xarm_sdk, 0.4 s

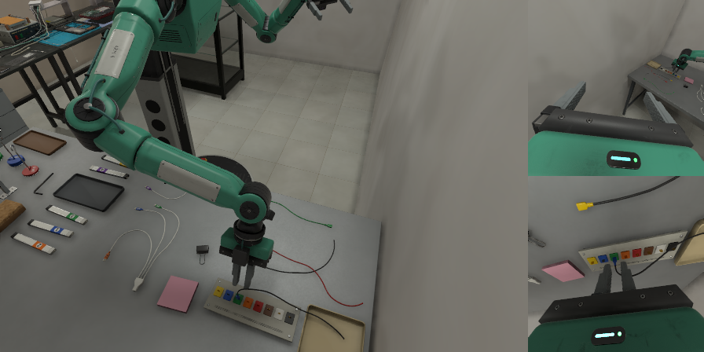R 438 -778 66, -6 -43 -90, 99 -16 1, 18. L 575 88 400, 53 -79 -32, -84 -53 -8, 110. Camera 543 -1073 732, -13 69 -71, 98 19 1
right.set_servo_cartesian([437.7, -778.5, 65.8, 179.2, 25.6, 80.6])
right.set_gripper_position(138)
left.set_servo_cartesian([575.4, 88.1, 400.1, -165.3, -70.7, -71.8])
left.set_gripper_position(850)

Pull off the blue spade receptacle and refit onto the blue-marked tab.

right.set_servo_cartesian([433.0, -790.3, 45.8, 179.8, 25.8, 80.9])
left.set_servo_cartesian([575.5, 88.2, 400.1, -165.2, -70.8, -71.9])
